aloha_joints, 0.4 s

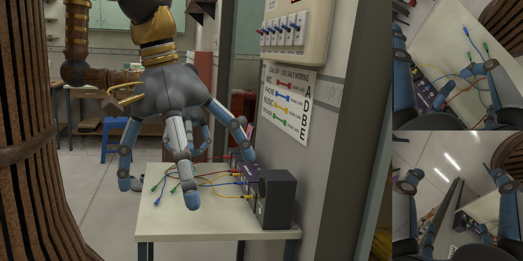R joints 106 76 -127 133 43 -63 -50, 398 -459 1048, 25 0 -97, 1 100 0, 195, tips 0 -110 179, 109 0 179, 0 109 179, -109 0 179. L joints 4 -11 -19 108 19 -91 16, 438 4 899, 0 -39 -92, -100 1 -1, 23, tips 0 21 163, 144 0 160, 0 -21 163, -145 0 158. Torso joints 612. Base. Camera 356 -945 1248, 11 96 -26, 99 -10 4
[0.069, -0.191, -0.339, 1.890, 0.325, -1.595, 0.273, 0.12, 0.000, 0.021, 0.163, 0.144, 0.000, 0.160, 0.000, -0.021, 0.163, -0.145, 0.000, 0.158, 1.858, 1.329, -2.224, 2.318, 0.758, -1.094, -0.868, 1.00, 0.000, -0.110, 0.179, 0.109, 0.000, 0.179, 0.000, 0.109, 0.179, -0.109, 0.000, 0.179, 0.612, 0.000, 0.000, 0.000]

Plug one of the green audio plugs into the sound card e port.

[0.027, -0.148, -0.304, 1.861, 0.340, -1.747, -0.055, 0.12, 0.000, 0.021, 0.162, 0.147, 0.000, 0.157, 0.000, -0.021, 0.163, -0.146, 0.000, 0.158, 1.859, 1.329, -2.224, 2.318, 0.758, -1.094, -0.868, 1.00, 0.000, -0.110, 0.179, 0.109, 0.000, 0.179, 0.000, 0.109, 0.179, -0.109, 0.000, 0.179, 0.612, 0.000, 0.000, 0.000]
